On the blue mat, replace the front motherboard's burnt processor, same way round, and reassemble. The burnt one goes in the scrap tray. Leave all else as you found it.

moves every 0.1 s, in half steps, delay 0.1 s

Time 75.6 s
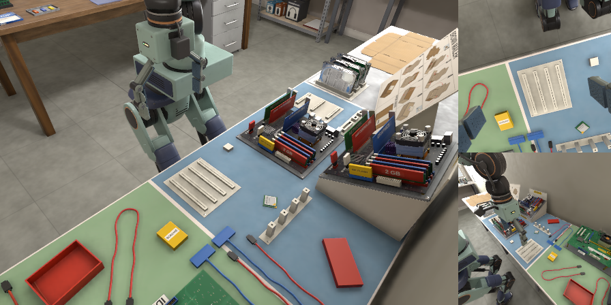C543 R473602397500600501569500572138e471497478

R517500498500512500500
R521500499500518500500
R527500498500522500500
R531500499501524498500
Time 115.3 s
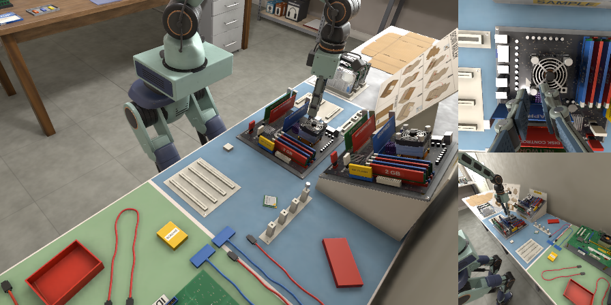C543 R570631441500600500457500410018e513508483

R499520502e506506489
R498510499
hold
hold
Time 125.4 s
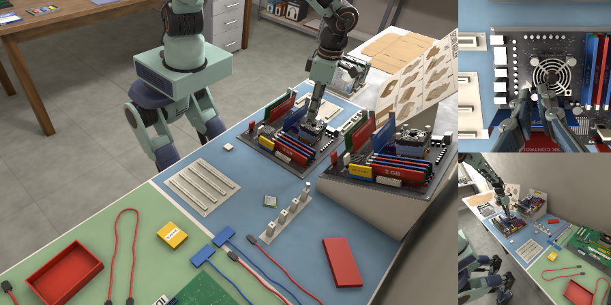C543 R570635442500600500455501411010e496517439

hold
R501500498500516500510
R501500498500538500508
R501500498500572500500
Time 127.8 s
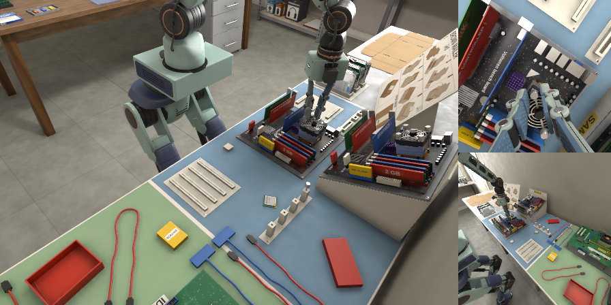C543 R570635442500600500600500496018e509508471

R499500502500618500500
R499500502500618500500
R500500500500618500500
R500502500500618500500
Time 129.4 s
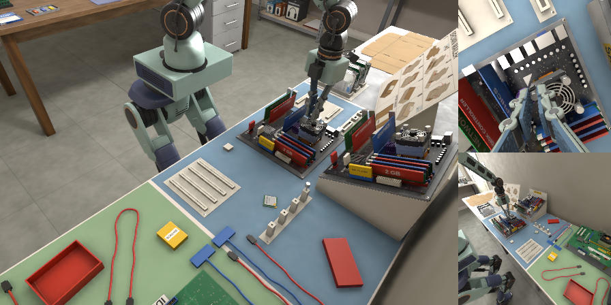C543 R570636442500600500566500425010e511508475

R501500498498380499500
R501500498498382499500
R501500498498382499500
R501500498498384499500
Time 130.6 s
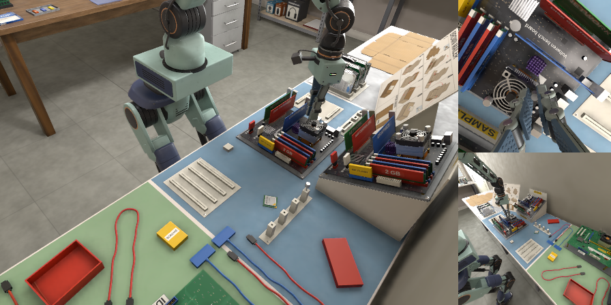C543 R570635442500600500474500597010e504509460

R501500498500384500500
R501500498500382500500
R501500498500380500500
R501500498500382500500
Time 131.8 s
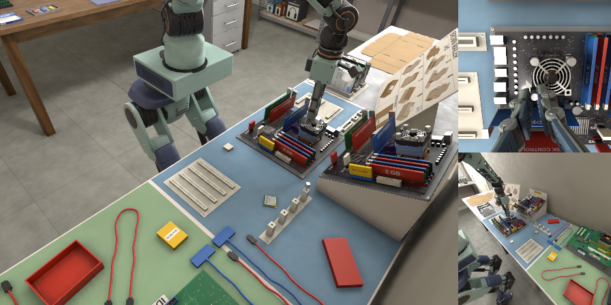C543 R570635442500600500455500411010e496517439

hold
R501500498500504500510
R501500498500516500508
R501500498500536500500
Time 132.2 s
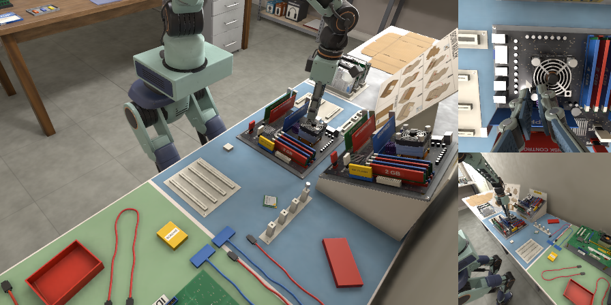C543 R570635442500600500456500410010e496517439

R499500502500570500500
R499500502500600500500
R499500502500614500500
R500500500500620500500
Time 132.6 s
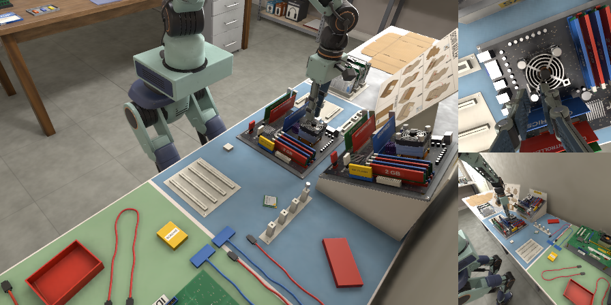C543 R570635442500600500419500442018e498514444

R500500500501616498500
R500500500501618498500
R500500500500620500500
R500498500500618500500
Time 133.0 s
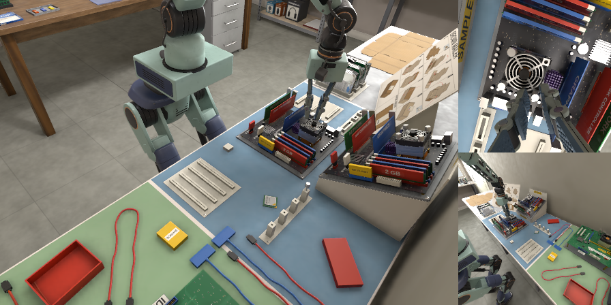C543 R570635442500600500404500527018e501511452

R500500500500618500500
R500500500500618500500
R502500501500618500500
R500500500501616498500
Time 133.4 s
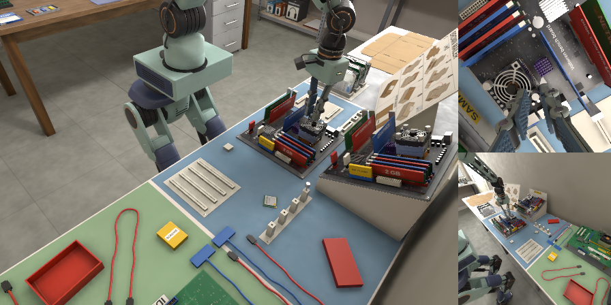C543 R570635442500600500462500592018e504509459

R498500499501616498500
R498500499500616500500
R500500500500618500500
R502500501500620500500
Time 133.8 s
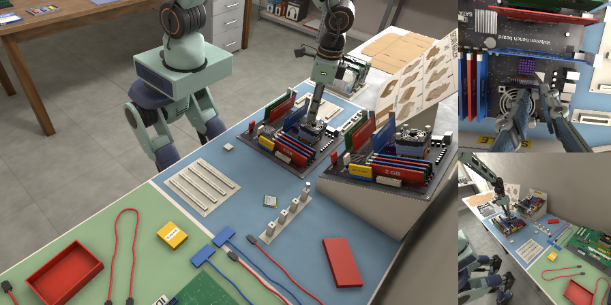C543 R570635442500600500547500588018e506508465

R500500500503616500500
R500500500501616498500
R500500500500616500500
R499500502500616500500
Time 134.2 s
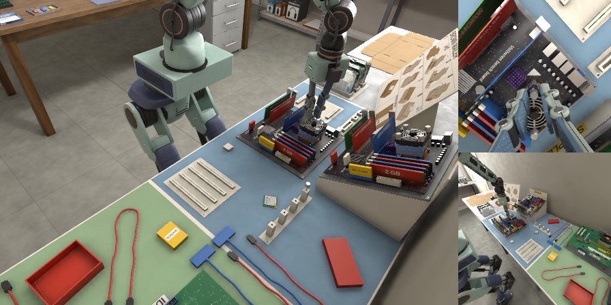C543 R570635441500600500598500518018e509508470

R500500500500618500500
R500500500501620498500
R500500500503618500500
R500500500502616501500
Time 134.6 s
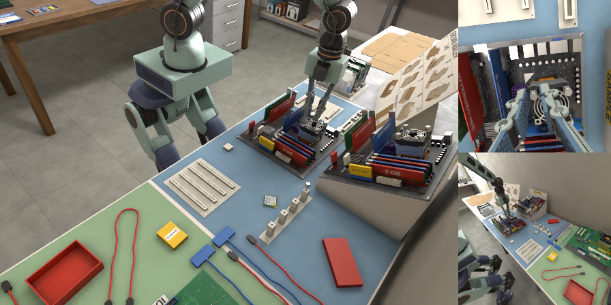C543 R570635442500600500575500434018e511508475

R500500500500616500500
R499502502500616500500e508502519
R500500500502604501500
R500500500502586501482
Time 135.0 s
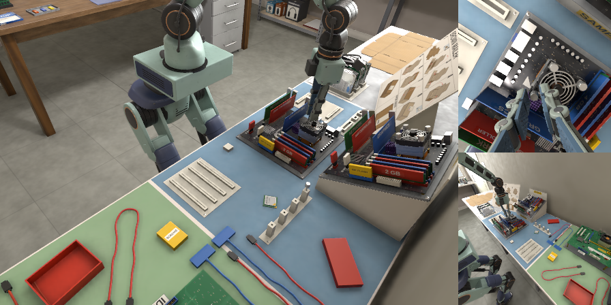C543 R570635442500600500498500400018e513508480

R500500500500538500500
R500500500498484499500
R500500500498432499500
R500500500500398500500
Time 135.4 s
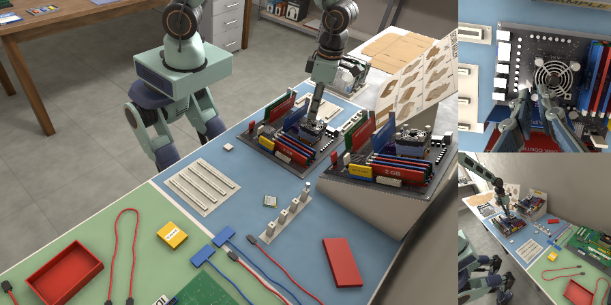C543 R570635442500600500468500405011e514509481

R501498498499386502500
R500498497498382499500
R500498497498382499500
R500498497498382499500
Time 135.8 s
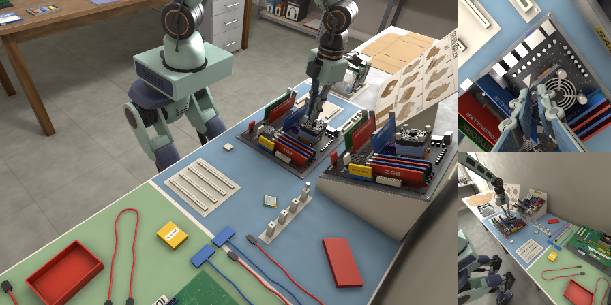C543 R570635442500600500548500412010e512508476

R501498498498382499500
R501496498498380499500
R501496498498382499500
R501496498498382499500
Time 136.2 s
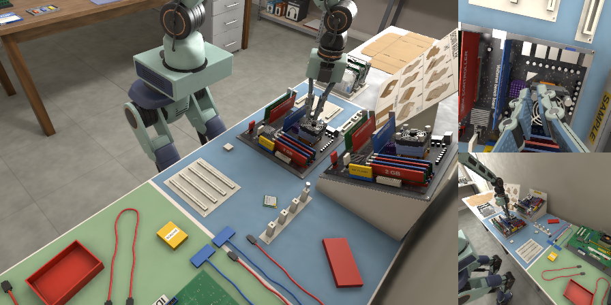C543 R570635442500600501598500482010e510508472

R501496498498384499500
R501496498498380499500
R501496498498384499500
R501496498498384499500
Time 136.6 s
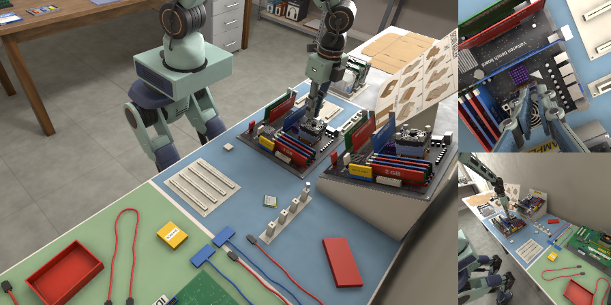C543 R570635442499600501575500566010e507508467

R501494498498382499500e484502472
R501494498498382499500
R501494498498382499500
R501494498498382499500
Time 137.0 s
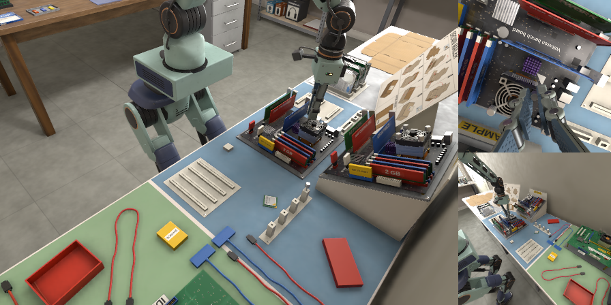C543 R570635442499600500497500600010e505509461

R503494500498382499500
R503494500498382499500
R503494500500384500500
R501494498500382500500
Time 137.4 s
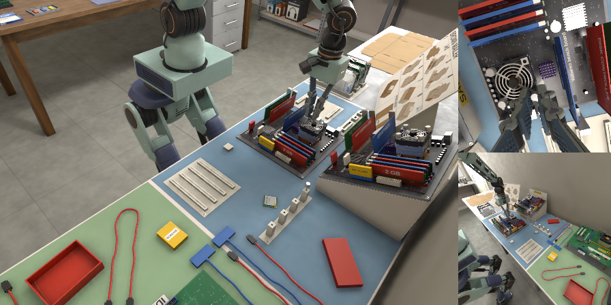C543 R570635442500600500420500560010e502510455

R500494500498382499500
R500492500498382499500
R500492500500382500500
R500492500500384500500e482518458
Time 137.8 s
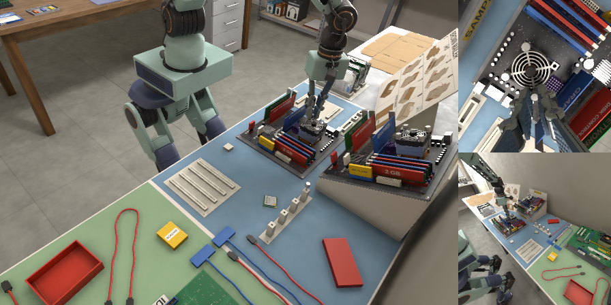C543 R570635442500600500403500476010e499512449

R500492500500396500500
R500494500500412500500
R499502502500448500500
hold
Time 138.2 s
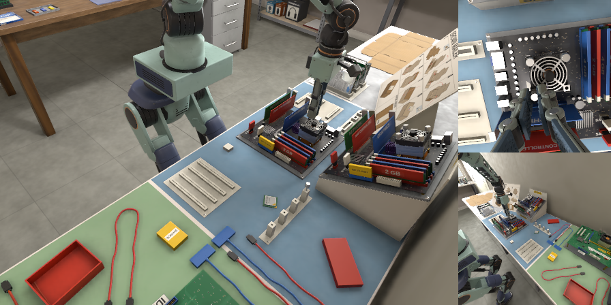C543 R570634442500600500448500414010e496516441

hold
hold
hold
R500484500
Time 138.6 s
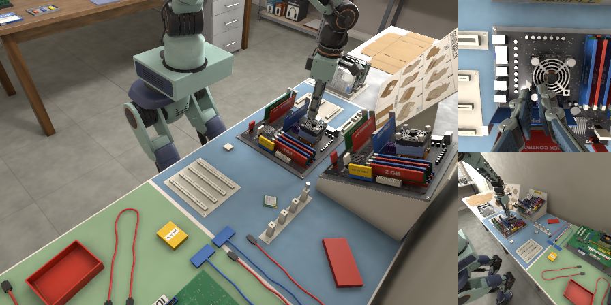C543 R570634442500600500455500410010e495516440

R500464500
R499442502500508500500
R498430499502522501500
R493432480502548501500
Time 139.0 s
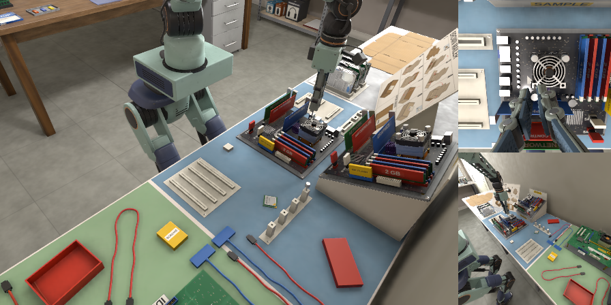C543 R570625442501600500451500413010e493513443

R487446457500572500500
R480468434500588500500
R477488422500600500500
R475498415502604501500
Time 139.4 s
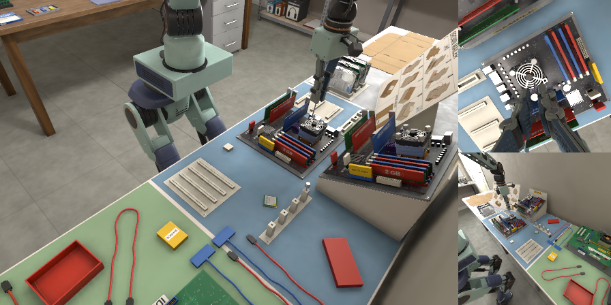C543 R567615431501600500412501453010e488508449

R475500415500604500500
R475500415500604500500
R475500418499602502500
R475500415499604502500
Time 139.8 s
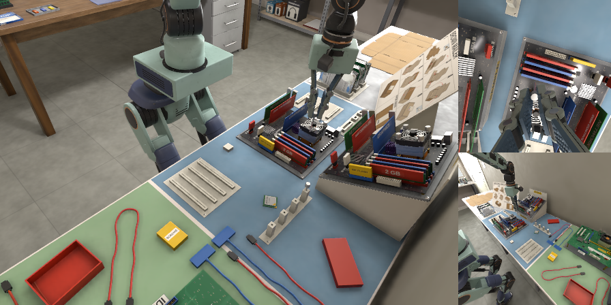C543 R561615413500600501405500530010e488509449

R475500415498602499500
R475500418498602499500
R475500418500602500500
R475500418500602500500
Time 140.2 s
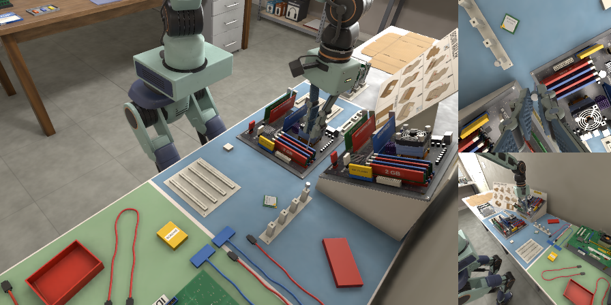C543 R555615394500600501455499589010e490511445

R475502418498602499500
R475510415497604500500
R476520419500600500500
R482538435500586500500
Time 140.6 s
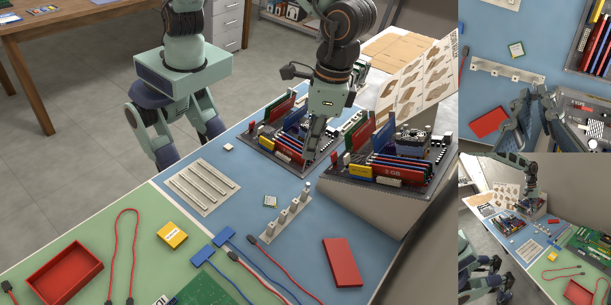C543 R550616376500600500530500595010e494516439

R487554452500568500500
R494552472497544500500
R497540490497520500500
R500518500498506499500
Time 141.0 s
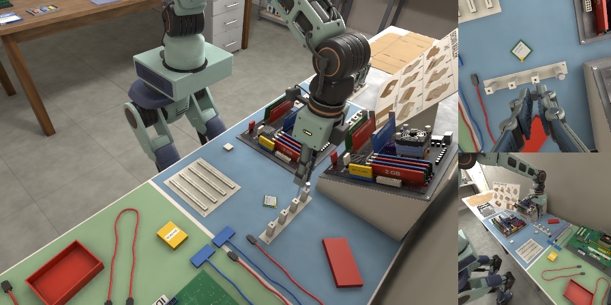C543 R547627367500600500568500573010e498523433

hold
R498500499
hold
hold
R500502503
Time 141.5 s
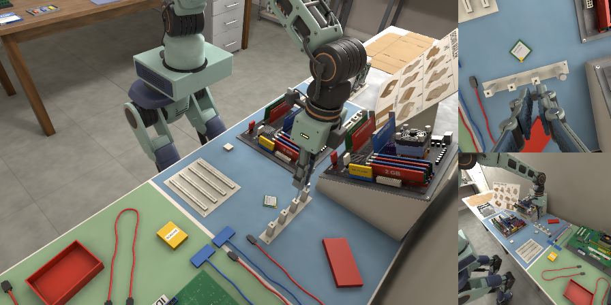C543 R547628367500600500569500573010e499524432

R501506506
R502506504
R500506503
R499508502
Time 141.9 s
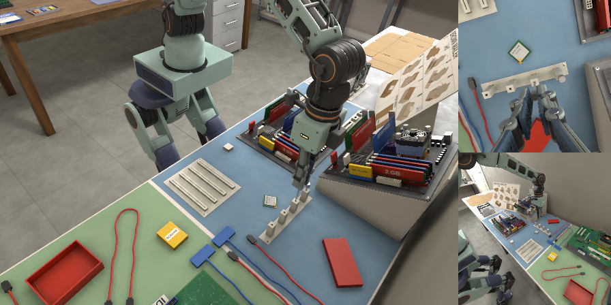C543 R547629367500600500569500573010e499523432

R500510500
hold
R500504500
Re494502495
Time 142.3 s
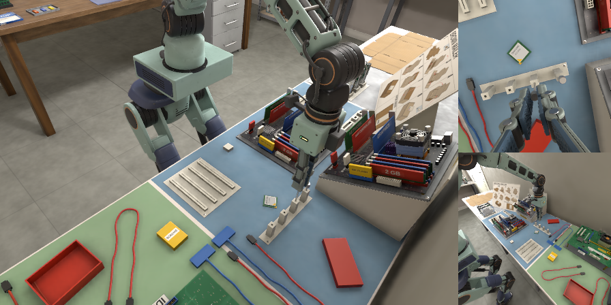C543 R547631368500600500569500573010e499524432

hold
hold
R500506500
R500514500
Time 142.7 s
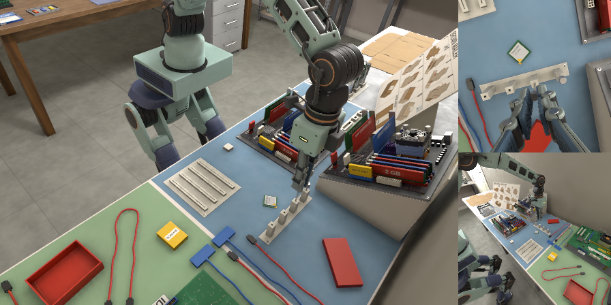C543 R547631367500600500569500573010e498524432

R500518500
R500516500
R500514500
R500516500
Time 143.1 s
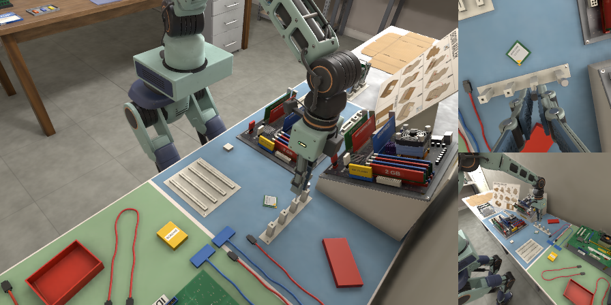C543 R547634368500600500569500573010e499525431

R501518498
R501518498
R500516500
R502514501
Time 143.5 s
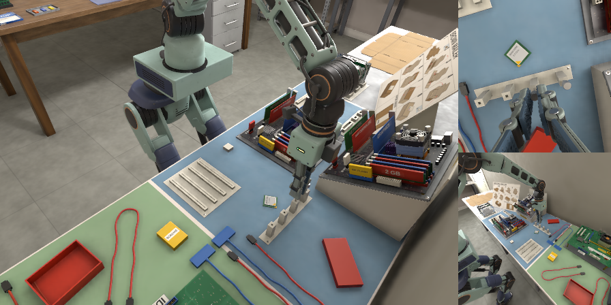C543 R547638367500600500569500573010e499527429

hold
R500504500
hold
hold
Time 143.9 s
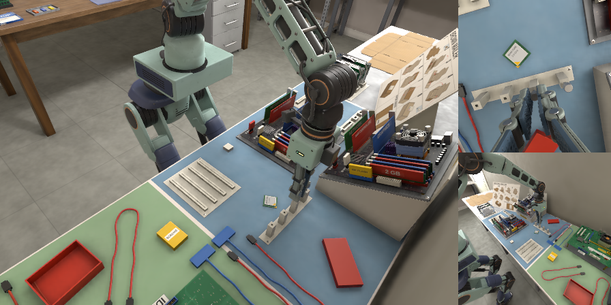C543 R547640367500600500569500573010e500527429

R500500500500500500510
R500500500500500500508
hold
hold
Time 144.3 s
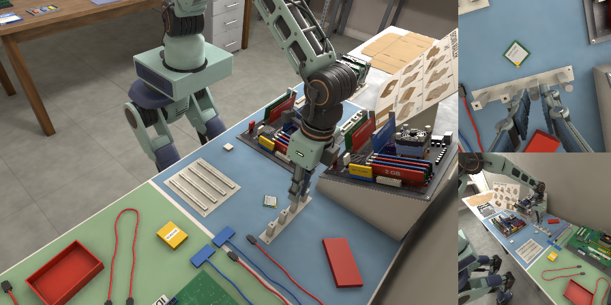C543 R547640367500600500569500573018e500527429

R500496500500502500500
R500480500500514500500
R502460504500530500500
R510442520500556500500
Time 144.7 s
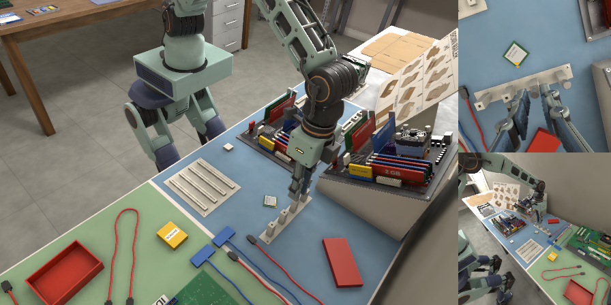C543 R547637368500600500574500567018e500527430

R518434539500582500500
R530448566500594500500
R538470585503598500500
R545488592503600500500
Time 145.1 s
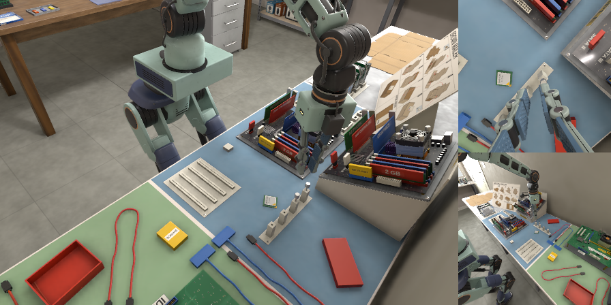C543 R552625378500600500599500512018e502519440

R544498594502600501500
R546500598502602501500
R545500595501600498500
R545500595501602498500
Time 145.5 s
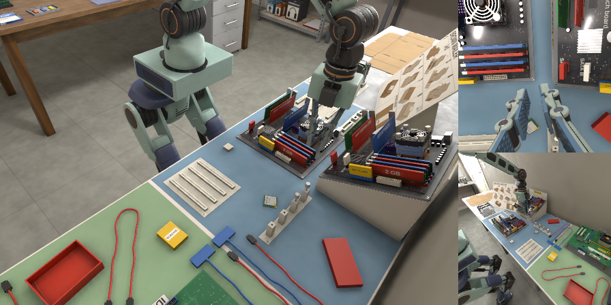C543 R561624396500600500586500449018e508513454

R544500594503600500500
R544500597503602500500
R542502593502600501500
R539510583502596501500
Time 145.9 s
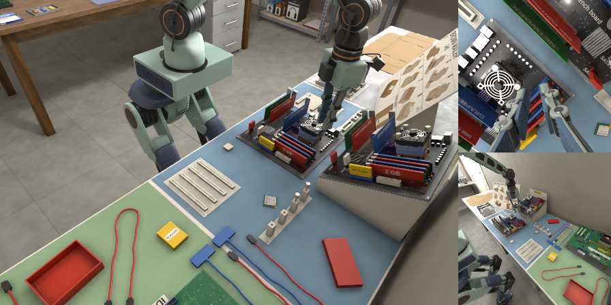C543 R572624420500600500517500401018e512510468

R535520572502590501500
R520528543501568498500
R508530519501544498500
R502520504500522500500
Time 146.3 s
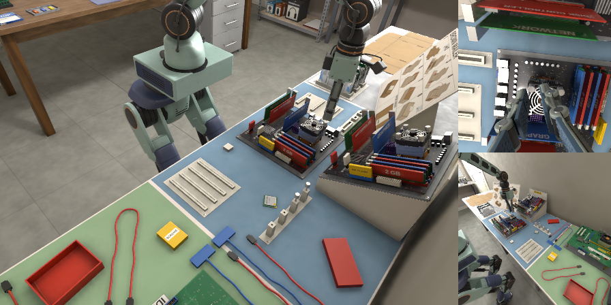C543 R578629433500600500460500409018e517511476

hold
hold
hold
R502512501
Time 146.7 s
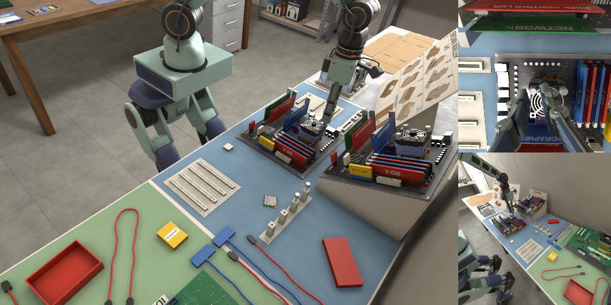C543 R578631433500600500454499411018e519512477

R502522504e516510505
R503526502e520510507
R502520501e515508507
R498510499e508506503
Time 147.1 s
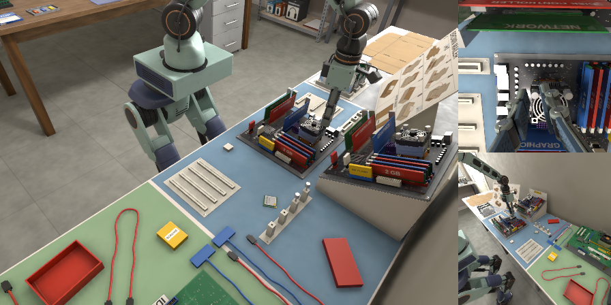C543 R579635434500600500454500411018e521514478

Re502502501
R500500500
hold
R500500500500498500482
R500500500500486500500
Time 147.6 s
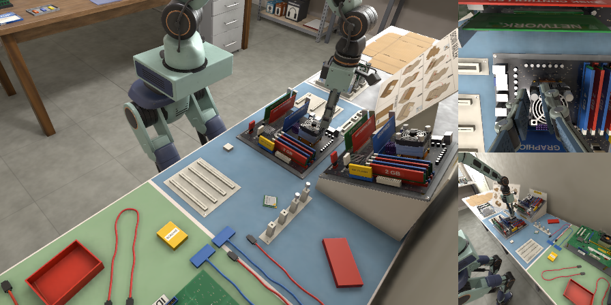C543 R578636433500600500454500411018e522514478

R500500500500466500500
R501500498500430500500
R501500498500400500500
R501498498500384500500
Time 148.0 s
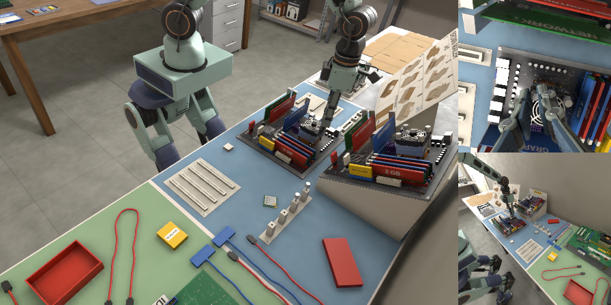C543 R578636434500600500481500402011e521514476

R501498498500382500500
R501498498498382499500
R501498498498380499500
R501498498498382499500
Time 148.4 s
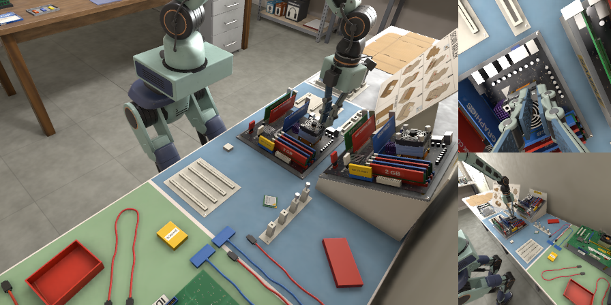C543 R578636434500600500564500423010e518513471

R501498498498384499500
R501498498498382499500
R501498498498382499500
R501498498498384499500
